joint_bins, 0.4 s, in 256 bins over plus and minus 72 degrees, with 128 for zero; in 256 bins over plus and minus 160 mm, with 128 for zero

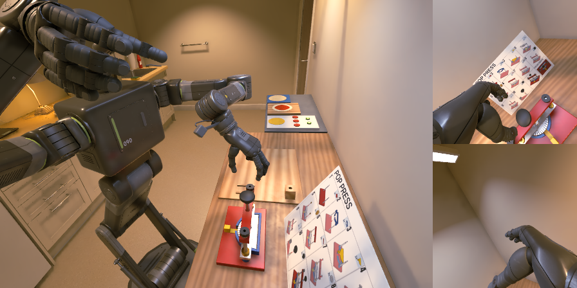R joints 116 54 -63 111 -131 96 -58, 492 -273 684, 85 35 -39, 45 -88 18, 96, tips 15 -12 123, 21 106 124, 4 106 125, -13 107 122, -28 104 102. L joints 90 26 -82 110 56 -94 83, 469 39 293, 0 0 -100, -100 -4 0, 64, tips 15 -7 124, 24 -86 126, 6 -87 125, -10 -41 66, -21 -39 59. Torso joints 384. Base. Camera 693 -460 716, -47 73 -50, 87 49 -10

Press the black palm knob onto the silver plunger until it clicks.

128 128 128 128 128 128 128 255 128 128 128 128 128 128 128 128 128 128 128 128 128 128 128 129 128 129 128 129 127 127 171 128 128 128 128 128 128 128 128 128 128 128 128 128 128 128 128 128 128 128
